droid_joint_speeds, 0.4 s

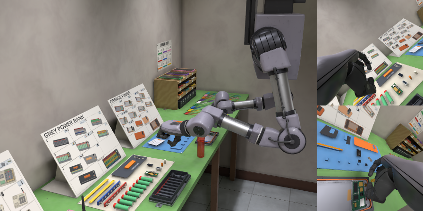R joints -27 9 108 -22 -56 57, 309 -377 44, 1 0 -100, 74 -67 0, 7, tips 14 31 109, 22 62 110, 5 43 74, -11 40 66, -27 38 59. L joints -21 15 129 36 -42 -22, 428 230 203, 45 -21 -87, -79 36 -50, 10, tips 16 -29 108, 22 -64 110, 5 -43 74, -11 -40 66, -27 -37 59. Torso joints 682. Base. Camera 144 1484 758, 23 -93 -30, -97 -23 -2

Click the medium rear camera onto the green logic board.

[0.46, -0.15, -0.33, -0.34, -0.69, 0.84, 0.95, 0.002, 0.003, 0.000, 0.000, 0.000, 0.000, 0.000, 0.000, 0.000, 0.000, 0.000, 0.000, 0.000, 0.000, 0.000, 0.00, 0.00, 0.00, 0.00, 0.00, 0.00, 0.89, 0.000, 0.000, 0.000, 0.000, 0.000, 0.000, 0.000, 0.000, 0.000, 0.000, 0.000, 0.000, 0.000, 0.000, 0.000, 0.000, 0.000, 0.000, 0.000]
